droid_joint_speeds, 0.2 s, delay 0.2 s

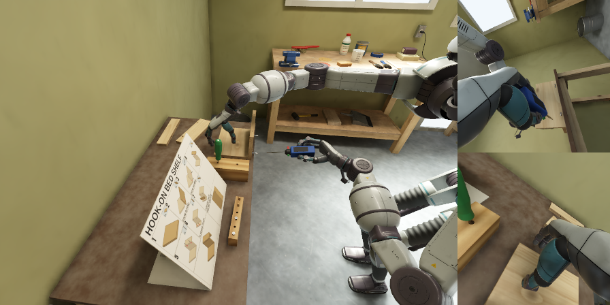R joints 115 27 -86 66 67 -69 42, 958 -120 65, -20 0 -98, 98 1 -20, 90, tips 21 3 153, 30 113 155, 6 113 154. L joints 65 37 -78 133 -45 -51 10, 577 -86 69, 98 -2 -17, -4 95 -32, 35, tips 22 -30 153, 30 -85 154, 6 -85 154. Torso joints 371. Base. Camera 812 788 727, 10 -78 -62, -99 -13 1

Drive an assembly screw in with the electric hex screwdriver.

[0.00, -0.01, 0.00, -0.01, 0.00, 0.00, 0.00, 0.25, 0.000, 0.000, 0.000, 0.000, 0.000, 0.000, 0.000, 0.000, 0.000, -0.04, -0.13, 0.00, -0.38, -0.45, 0.11, 0.36, 0.83, 0.000, 0.000, 0.000, 0.000, 0.000, 0.000, 0.000, 0.000, 0.000, -0.003, 0.000, 0.000, 0.00]
